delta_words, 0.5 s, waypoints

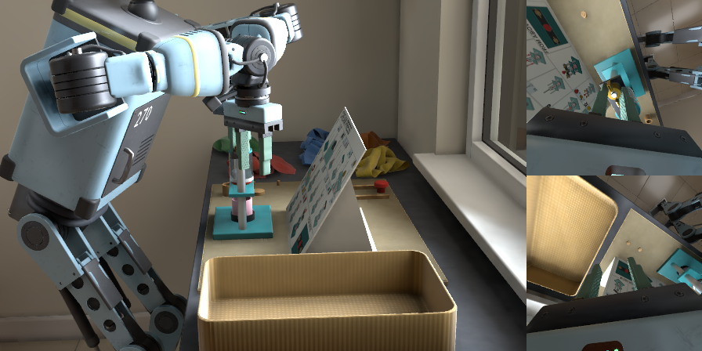R -28 391 1406, 0 100 0, -70 0 72, 47. L -65 426 1698, 0 100 0, -80 0 60, 21. Base. Camera 654, -1 28 96, 100 3 0

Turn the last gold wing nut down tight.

R right 0 L right 0 cw 2 open 26 B500500500
